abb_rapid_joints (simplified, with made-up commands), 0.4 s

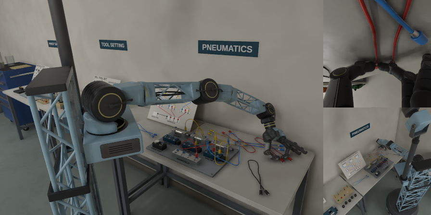R joints -19 94 -24 28 -11 70 35, 951 38 8, 1 -60 -80, 98 -17 13, 5, tips 0 -17 157, 30 121 160, 0 12 160, -30 121 160. Torso joints 661. Camera 58 -880 795, 23 90 -37, 96 -27 -6
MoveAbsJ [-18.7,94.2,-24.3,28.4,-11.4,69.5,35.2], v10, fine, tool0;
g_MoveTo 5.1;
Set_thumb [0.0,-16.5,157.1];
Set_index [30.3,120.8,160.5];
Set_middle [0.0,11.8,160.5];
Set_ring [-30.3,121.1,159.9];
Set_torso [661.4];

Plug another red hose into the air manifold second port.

MoveAbsJ [-19.2,92.5,-24.4,31.0,-11.5,68.5,35.3], v30, fine, tool0;
g_MoveTo 0.0;
Set_thumb [0.0,-2.5,149.1];
Set_index [30.3,109.6,169.0];
Set_middle [0.0,-13.1,143.5];
Set_ring [-30.3,108.4,169.1];
